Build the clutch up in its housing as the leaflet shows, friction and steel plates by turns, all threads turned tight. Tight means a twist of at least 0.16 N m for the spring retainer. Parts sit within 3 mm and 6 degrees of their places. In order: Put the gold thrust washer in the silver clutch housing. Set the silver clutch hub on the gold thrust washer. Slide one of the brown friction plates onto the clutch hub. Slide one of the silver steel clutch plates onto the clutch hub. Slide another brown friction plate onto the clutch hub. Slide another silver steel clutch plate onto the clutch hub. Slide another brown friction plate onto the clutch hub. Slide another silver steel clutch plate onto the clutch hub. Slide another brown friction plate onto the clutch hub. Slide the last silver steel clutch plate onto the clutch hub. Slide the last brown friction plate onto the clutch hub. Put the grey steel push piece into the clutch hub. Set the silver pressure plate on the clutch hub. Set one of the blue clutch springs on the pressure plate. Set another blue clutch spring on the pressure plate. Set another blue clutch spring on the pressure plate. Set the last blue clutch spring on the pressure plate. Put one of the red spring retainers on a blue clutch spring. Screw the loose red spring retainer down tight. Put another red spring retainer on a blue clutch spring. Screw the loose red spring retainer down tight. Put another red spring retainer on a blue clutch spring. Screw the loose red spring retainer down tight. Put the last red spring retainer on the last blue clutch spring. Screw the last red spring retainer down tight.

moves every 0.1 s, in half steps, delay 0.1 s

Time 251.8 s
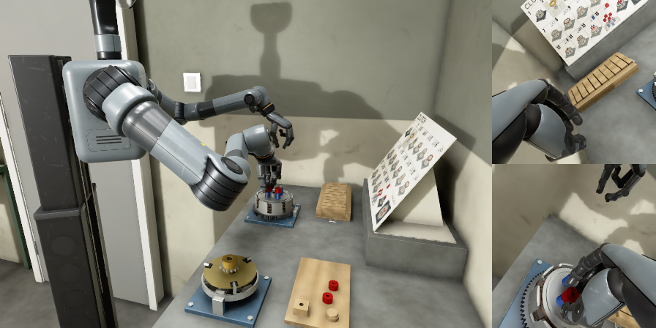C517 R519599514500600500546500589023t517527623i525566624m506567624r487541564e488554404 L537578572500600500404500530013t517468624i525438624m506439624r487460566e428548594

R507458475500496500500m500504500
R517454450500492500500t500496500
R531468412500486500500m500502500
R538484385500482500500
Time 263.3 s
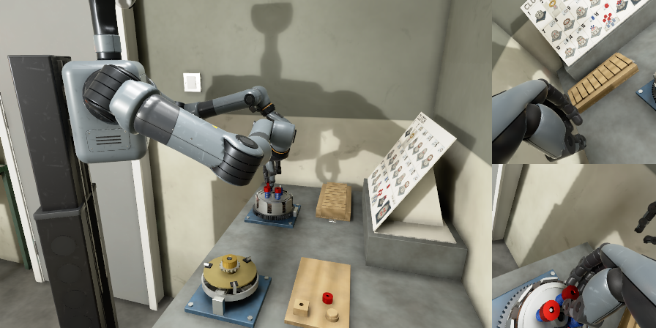C517 R522599522500600499494501600014t516533622i525565624m506562623r487540564e497546416 L537578572500600500405500530013t517468624i525438624m506439624r487460566e428548594

R495498503501606498500t503511497r500500497
R495496503501612498500r500500497
R496496505501618498500r500500497
R498496506502622497500
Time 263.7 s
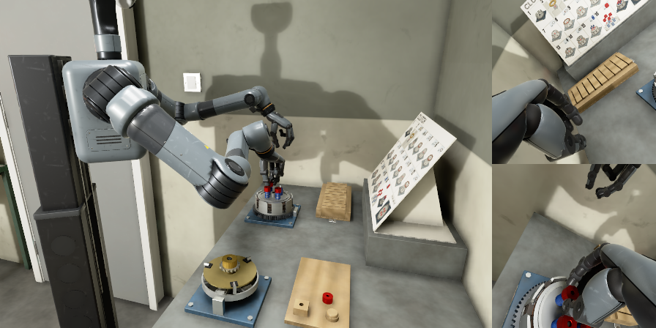C517 R522599522498600499568502574014t516533623i525565624m506562624r487540560e489558415 L537578572500600500405500530013t517468624i525438624m506439624r487460566e428548594

R498496506501622496500t501506498i500496499m500497499
R501496506500622497500t500501500i500501500m500501500r500500502
R499494504500568497500t500499500r500500502
R498490503500474497500i500502500m500501500e513492477
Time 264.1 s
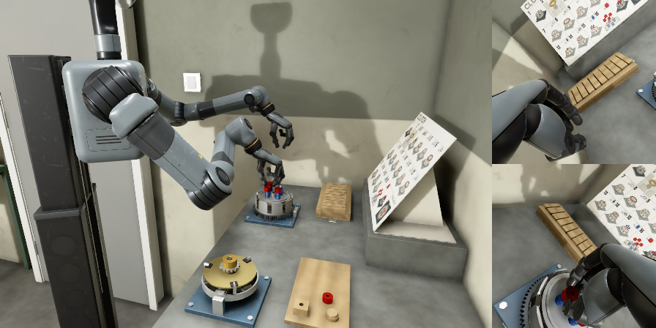C517 R522599523499600500600501498016t515531623i525565624m506563624r487540560e479568434 L537578572500600500404500530013t517468624i525438624m506439624r487460566e428548594

R500490500501406498500e536476413
R501488496501382498500e540464402
R498490496500380500500i500498500e539454413
R498496499502380501500e544442432
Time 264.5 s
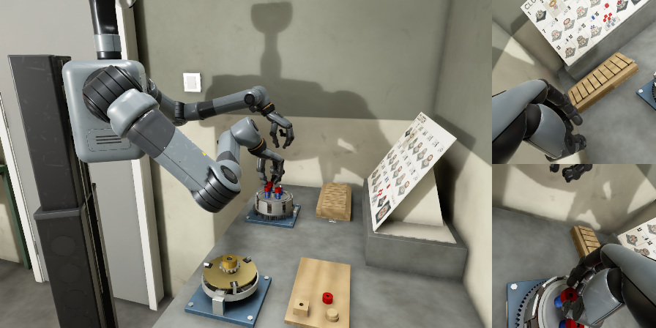C517 R522597523500600499580500560018t516531623i525567624m506563624r487540561e484564423 L537578572500600500405500530013t517468624i525438624m506439624r487460566e428547594

R502498501502384501500i500497500
R502498501502390501500
R501498498502396501500
R501500498500398503500e533454536
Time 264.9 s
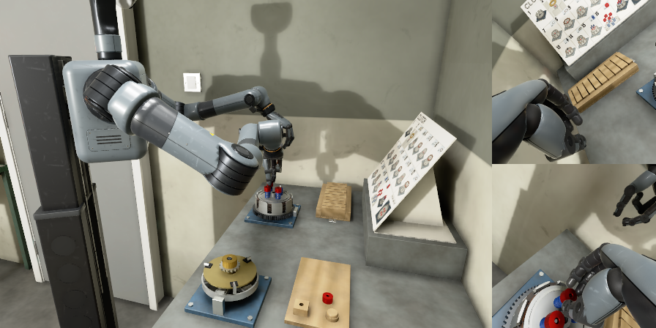C517 R522597523501600499508501600016t516531623i525564624m506563624r487540561e494550413 L537578572500600500404500530013t517468624i525438624m506439624r487460566e428548594

R503504500500398503500t501499501i500501500m500502501r500500506
R502506501500394503500t501502501
R500508500500392503500t501501501
R500504500500460503500t501504499i500497500m500497499r500500501
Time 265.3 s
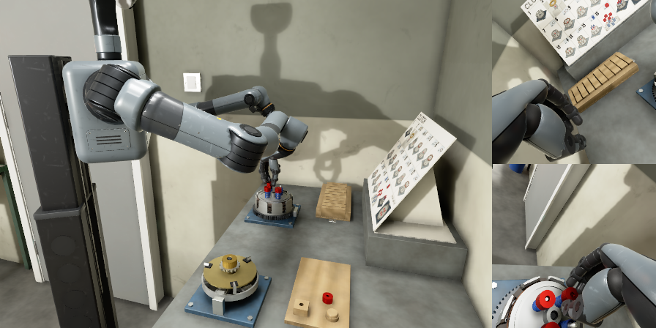C517 R522598522501600500436500577018t517531624i525566624m506565625r487540566e500542425 L537578572500600500404500530013t517468624i525438624m506439624r487460566e428548594

R499502502499554502500t501509497i500494499m500494498r500500497
R497500498498602499500t501514495i499492498m500493497
R492500497501608498500m500495498r500500497e471544418
R493500499501606498500t502514496i499492498m500494498r500500497e459556439
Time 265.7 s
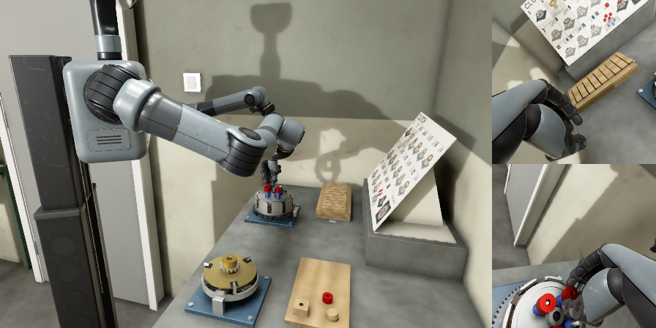C517 R523599522500600499467501595014t516533623i525564625m506562624r487540564e499543422 L537578572500600500405500530013t517468624i525438624m506439624r487460566e428548594

R496500502501606498500t503513496r500500497
R496500505501606498500r500500497
R495498503501612498500r500500497
R495498503501618498500
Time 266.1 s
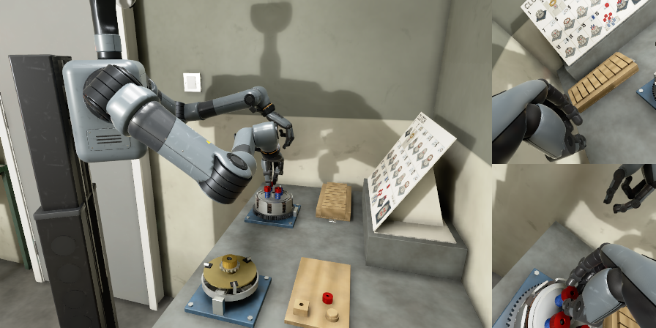C517 R522599522499600499554501584014t516533623i525564625m506562624r487540560e488559415 L537578572500600500405500530013t517468624i525438624m506439624r487460566e428547594

R496498505501622498500r500501498
R498498506500622497500t502509498i500494499m500496499
R499498504500622497500t500502500i500499500m500499500r500500501
R499496504500592497500t500499500i500501500m500501500
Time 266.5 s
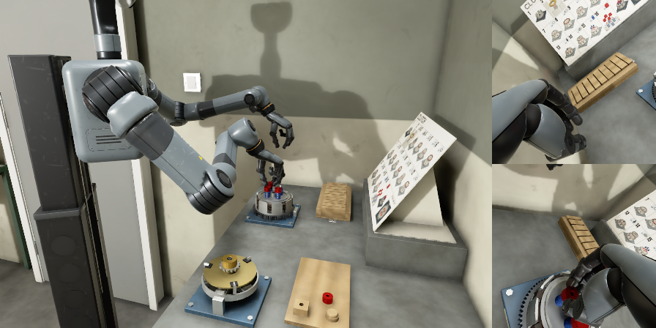C517 R522599523499600500598501521014t516532623i525564625m506562624r487541558e481567427 L537578572500600500405500530013t517468624i525438624m506439624r487460566e428547594

R500494503500502497500i500502500m500502500e503498505
R500490500498420499500t501499500i500502500m500502500e532484428
R499490494500386500500e540472402
R498490496500380500500t500500499m500500499e539460409
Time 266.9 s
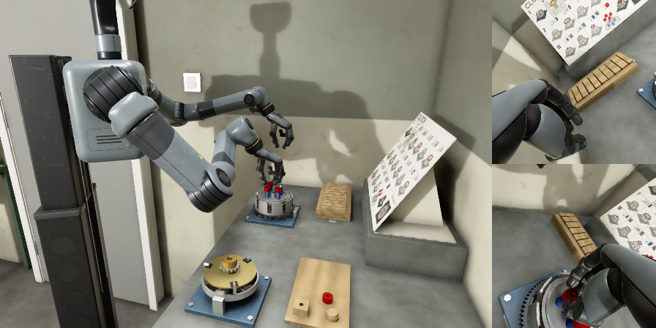C517 R522598523499600499590501544019t516530623i525566625m506565624r487540559e482566425 L537578572500600500404500530013t517468624i525438624m506439624r487460566e428548594

R498494499501378498500e543448424
R502496501502380501500
R503498500502388501500
R503498500503394502500
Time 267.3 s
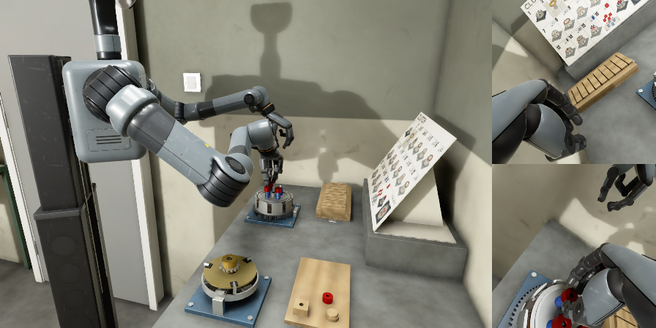C517 R522597523500600498533501594019t516530623i525567625m506564623r487540559e490557414 L537578572500600500404500530013t517468624i525438624m506439624r487460566e428548594

R504500498502396501500
R503500500502396501500t501497501i500498500m500502501r500500502
R503504502500390503500t501502501i499494500r500500507
R503506502500384503500i500498500
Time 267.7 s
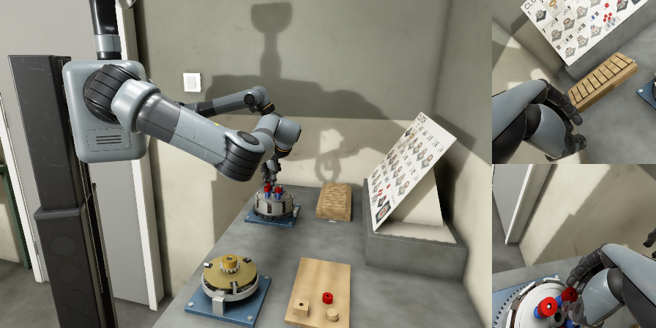C517 R522598522501600499448501585021t517529623i525565625m506566624r487540562e500543424 L537578572500600500404500530013t517468624i525438624m506439624r487460566e428548594

R500504503502412501500t500504500
R499500502500458500500t500501500i500496499m500499500
Rt500506498i499493498m500497499r500500499
Rt501512496i499490497m500494498r500500497
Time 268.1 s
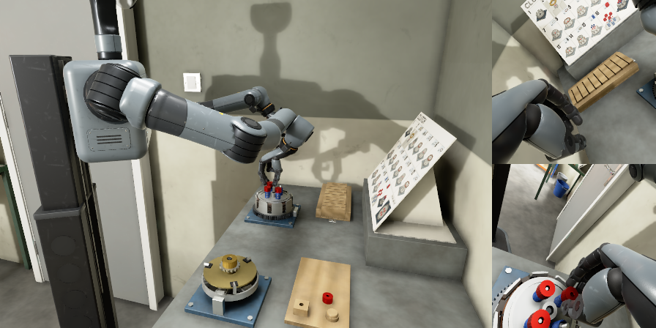C517 R522599523500600500418500558018t517530624i525564625m506565624r487540566e500540436 L537578573500600500404500530013t517468624i525438624m506439624r487460566e428548594

R500500497
R500500500500532500500t501505499i500495499m500499500r500500497
R500500500500580500500t502506498i499494498r500500497
R497498498500606500500t502508498i499493498
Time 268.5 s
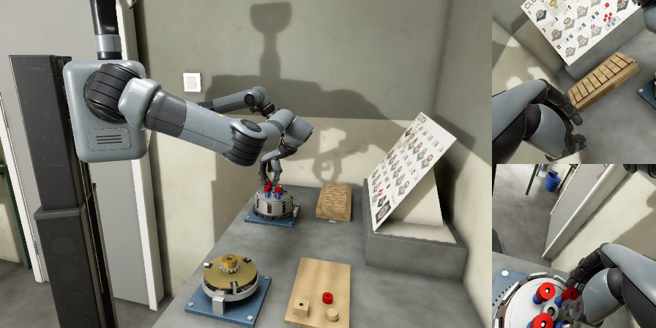C517 R523599523500600499437501578016t516531623i525563625m506563624r487540562e500542428 L537578573500600500404500530013t517468624i525438624m506439624r487460566e428548594

R497500498500606500500t502510497m500498499r500500497
R497500500502602501500t503512497i499491498m500497499
R496500502501598498500t503513496m500496498r500501497e466544455
R496500502501600498500i499490497
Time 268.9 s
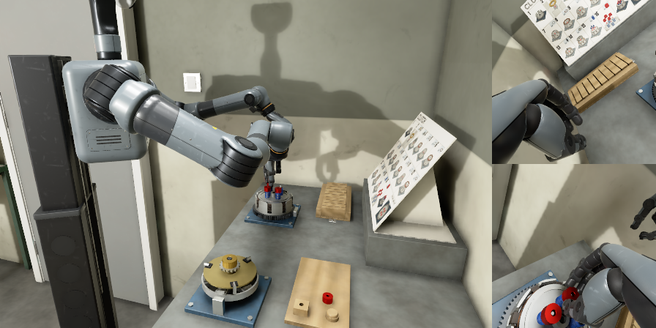C517 R522599523499600499501501600015t516532623i525563625m506563624r487541559e497547415 L537578572500600500405500530013t517468624i525438624m506439624r487460566e428548594

R496500502501606498500t503513496r500501498
R496500502501614498500r500501498
R498500503498620499500t504513496r500501499
R500498503498622499500t503511497i499492498
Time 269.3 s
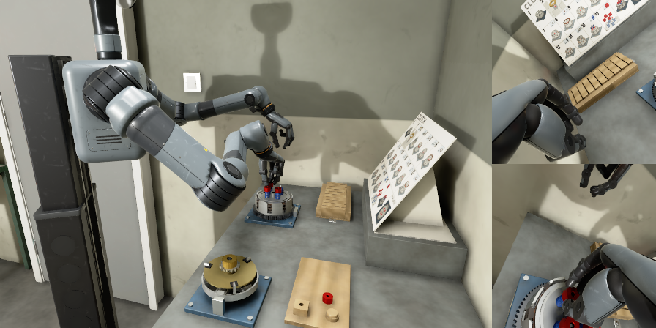C517 R522599523499600500580501560015t516532623i525563625m506563623r487542557e485563420 L537578572500600500405500530013t517468624i525438624m506439624r487460566e428547594

R500498503498622499500t501505499i500497499m500499500
R500498503497614498500t499500500i500501500m500501500r500499501e468518608
R499496502497540498500t500499500i500501500
R498492499497446498500t500499500i500502500m500502500
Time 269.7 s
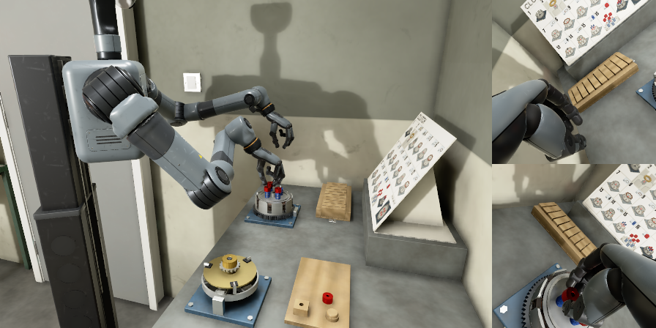C517 R522598524499600501600501495017t515531623i525564625m506564624r487542557e479568436 L537578572500600500404500530013t517468624i525438624m506439624r487460566e428548594

R499492494498394499500e535476405
R499492494500382500500e540460404
R500494497499378502500
R500498500499378502500t501499500i500501500r500499504
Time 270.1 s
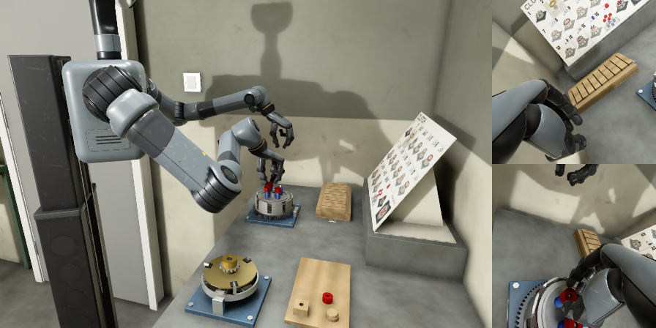C517 R521597523500600500577500564019t515530623i525566625m506565624r487541558e485563421 L537578572500600500405500530013t517468624i525438624m506439624r487460566e428547594

R503498500502384501500t501498500r500499505
R504498498502392501500
R505500497502396501500r500500503
R504502498502396501500m500500501r500500503
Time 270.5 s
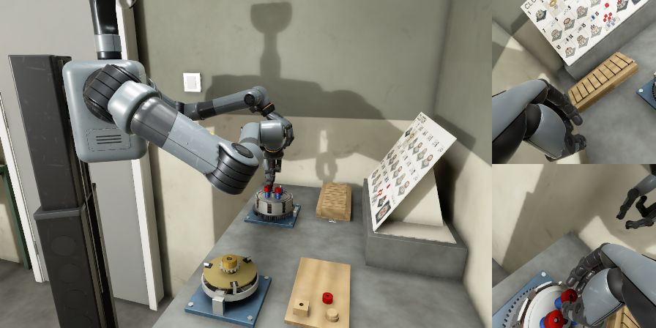C517 R522597523501600499503501600021t516529623i525567625m506565624r487540562e494550413 L537578572500600500404500530013t517468624i525438624m506439624r487460566e428547594

R502502501500392503500t501503501i499494500m500498501r500500504
R503506502499386502500i500498500m500497501
R500506503500410503500t500504500m500501500
R500502500500498503500t500502499i500496499m500499499
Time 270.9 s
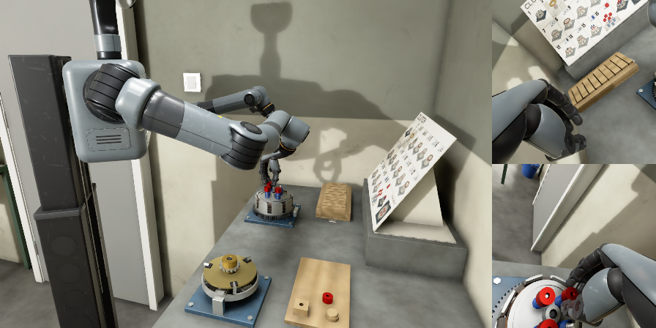C517 R523599523500600500427500568018t517530624i525565625m506564625r487540566e501540432 L537578573500600500404500530013t517468624i525438624m506439624r487460566e428547594

R497500498500578500500t500508497i499493498m500497498r500500498
R494500495500606500500t501514496i499490498m500493498r500500497e478538409
R494500498502606501500t503515495i499490497m500494498e465552429
R496500502500606500500m500493498r500500497
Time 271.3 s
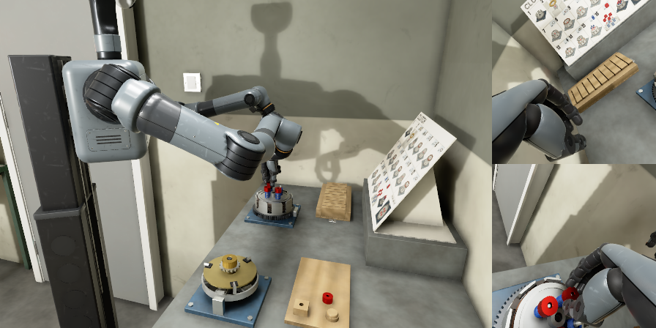C517 R522599522500600499475501597014t515533623i525563625m506563624r487540564e498544420 L537578572500600500405500530013t517468624i525438624m506439624r487460566e428548594

R498500503500606500500t504513496i499490497r500500497e457560474
R498500503501610498500
R497500500501616498500r500500497
R499500502500620497500
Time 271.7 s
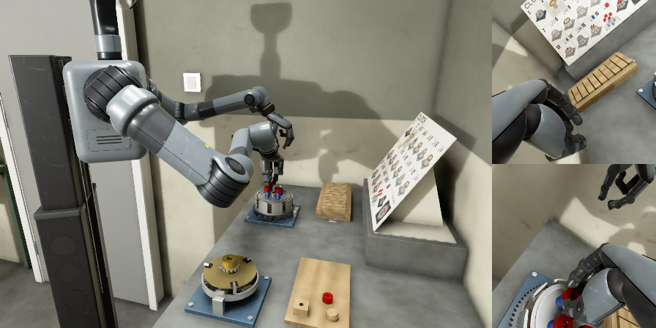C517 R522599523499600500561501579014t516532623i525563625m506562624r487540561e487561416 L537578572500600500405500530013t517468624i525438624m506439624r487460566e428548594

R499500504500622497500t503513496i499491497r500500498
R499500504498622499500t501506499i500496499m500498499r500501500
R500498503498620499500t499500500i500501500m500501500r500500501e463518611
R499496502500558497500t500499500
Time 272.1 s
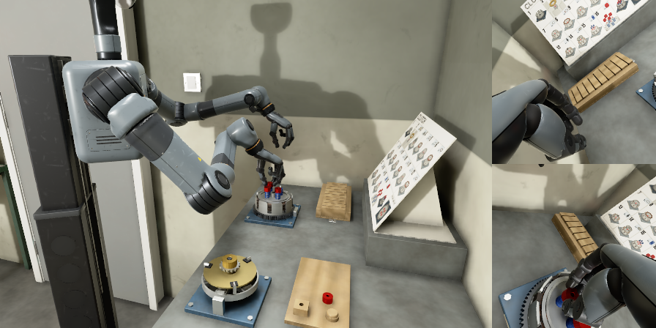C517 R522599523499600501599501513015t516531623i525563625m506562624r487541559e479569430 L537578572500600500404500530013t517468624i525438624m506439624r487460566e428548594

R498492499500464497500t501499500i500502500m500502500
R500492497498402499500t501498500i500502500m500502500r500500501e534482412
R498490496500382500500e543466404
R500494497500380500500m500500499
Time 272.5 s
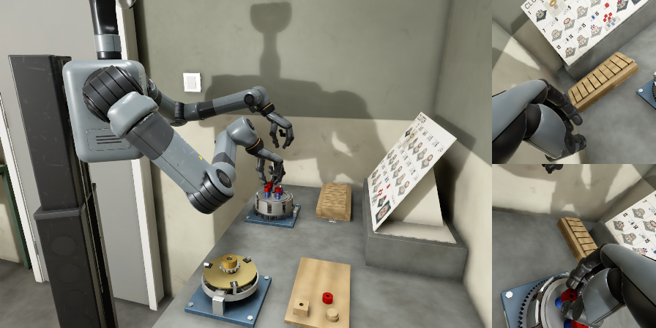C517 R522598523500600500591500542019t516529623i525565625m506565624r487541560e481568428 L537578572500600500405500530013t517468624i525438624m506439624r487460566e428548594

R501496498500380500500m500499500
R501498498502384501500
R503498500500390503500i500501500r500500502
R504498498500396503500m500501500r500500503
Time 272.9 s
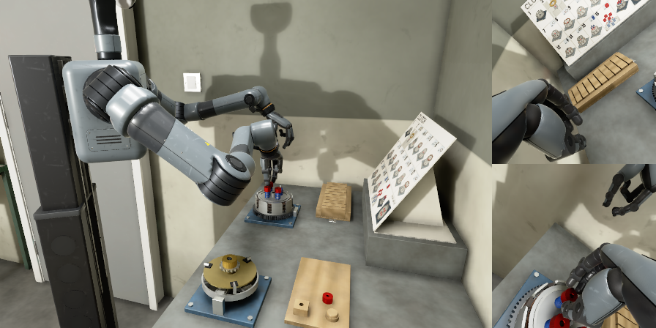C517 R521597523501600499525501597020t516529623i525566625m506565624r487541561e490556413 L537578572500600500404500530013t517468624i525438624m506439624r487460566e428548594

R504500498500396503500
R504502501502394501500t500502500i500495499r500500504
R502506504500390503500t500504500i499493499
R500506503500400503500i500498499m500501500
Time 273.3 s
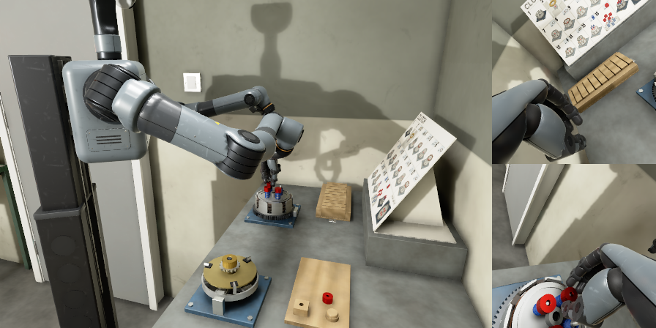C517 R523598522501600500450501587019t516530623i525566625m506566624r487540565e499544421 L537578572500600500404500530013t517468624i525438624m506439624r487460566e428548594

R500504500500478503500t501500500i500498499m500500501
R498502499499566502500t501506498i500496499m500497499r500500499
R495500496500604500500t501512496i499493498m500494498r500500497
R495498496500604500500t501515495i499492498m500494497
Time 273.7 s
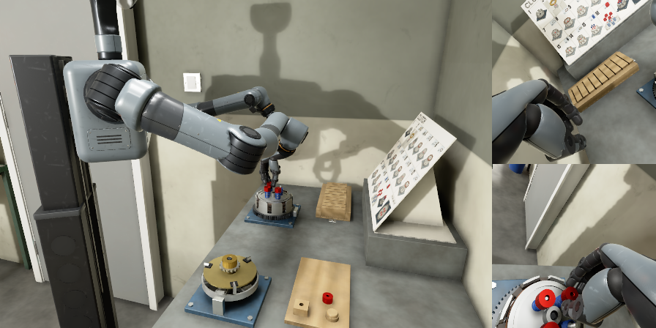C517 R522599522500600499462501592015t516532623i525564625m506564624r487541565e499545421 L537578572500600500404500530013t517468624i525438624m506439624r487460566e428548594

R497500500500600500500t502513496i499491497m500495498r500500497e472536445
R496500505500600500500r500500497
R498500503501602498500
R498498503501610498500r500500497
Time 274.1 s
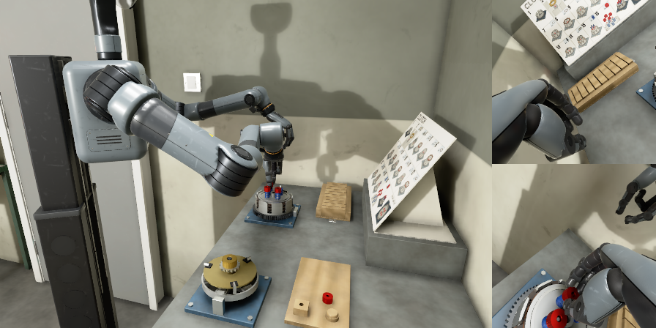C517 R522599523499600499535501594014t516533623i525564624m506563623r487541561e492554413 L537578573500600500405500530013t517468624i525438624m506439624r487460566e428548594

R498498503501618498500m500496499
R499498504500620497500r500501497
R500498503498620499500t502508498i500494499m500497499r500500499
R500498503498622499500t500502500i500499500m500499500r500500501
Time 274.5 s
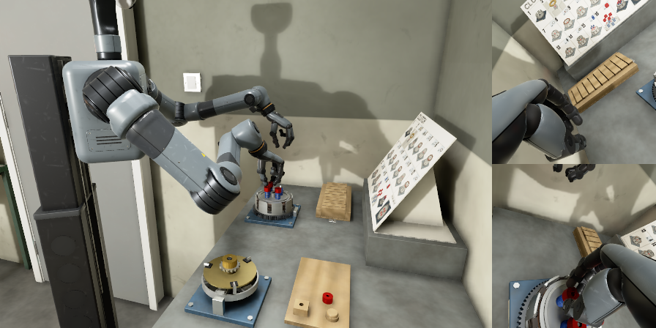C517 R522599523499600501590501543014t516533623i525564624m506563623r487541559e484564421 L537578572500600500404500530013t517468624i525438624m506439624r487460566e428548594

R500496503497592498500t500499500i500501500m500501500
R500494500497504498500m500502500e502496507
R500490497498422499500e530482430
R499492494499386502500e539470403
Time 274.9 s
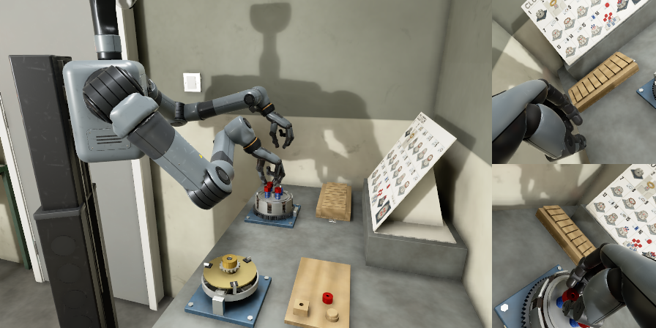C517 R522598524500600500597500523018t516531623i525565624m506565624r487541560e481567429 L537578573500600500404500530013t517468624i525438624m506439624r487460566e428548594

R499494494499380502500e538458410
R501496498500378500500
R500498500500380500500m500498500
R503498500500388500500t500499500r500500501
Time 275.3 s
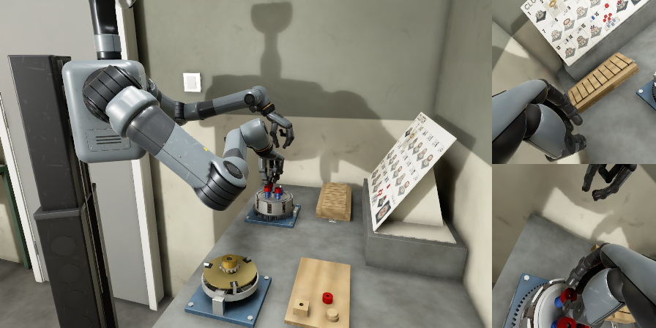C517 R521597523500600499552501585017t516531623i525565625m506565624r487541560e488560416 L537578572500600500405500530013t517468624i525438624m506439624r487460566e428547594

R504500498502394501500t500498500m500499500r500500502
R504500498500396503500
R506502499500396503500t501498501m500502501r500499504
R503506502500390503500t501503501r500499505
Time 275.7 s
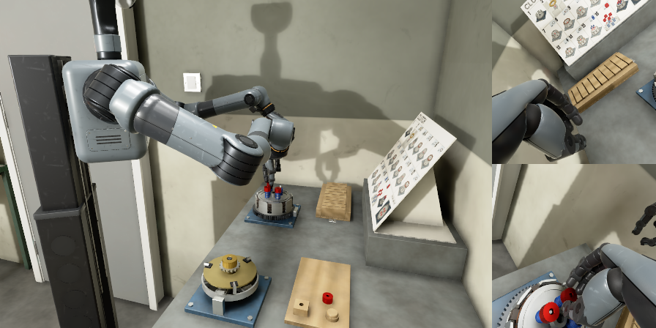C517 R522597522501600499476501597018t516530623i525565625m506564624r487541562e497546415 L537578572500600500404500530013t517468624i525438624m506439624r487460566e428548594

R500508503499384502500
R499504502500412503500t501500500
R499500502500458503500t501504498i500497499m500497499r500501500
Rt501510496i500494498m500495498r500500497
